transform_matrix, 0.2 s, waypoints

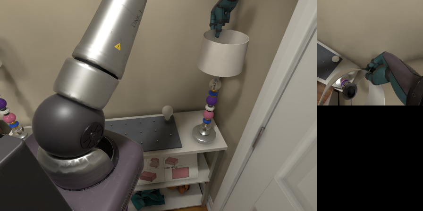R 669 -212 513, -19 -8 -98, 88 42 -21, 1, tips 15 37 124, 24 53 125, 6 53 125, -10 43 55, -22 42 50. Base. Camera -117 -219 765, 74 23 -64, 30 -95 0
matrix: -0.427 0.884 -0.188 0.669 0.904 0.419 -0.084 -0.212 0.004 -0.206 -0.979 0.513; gripper: 0.001; thumb: 0.015 0.037 0.124; index: 0.024 0.053 0.125; middle: 0.006 0.053 0.125; ring: -0.010 0.043 0.055; little: -0.022 0.042 0.050
base: 0.000 0.000 0.000

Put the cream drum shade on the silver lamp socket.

matrix: -0.429 0.883 -0.189 0.672 0.903 0.420 -0.085 -0.208 0.004 -0.207 -0.978 0.536; gripper: 0.007; thumb: 0.015 0.033 0.124; index: 0.024 0.057 0.125; middle: 0.006 0.057 0.125; ring: -0.010 0.043 0.056; little: -0.021 0.041 0.051
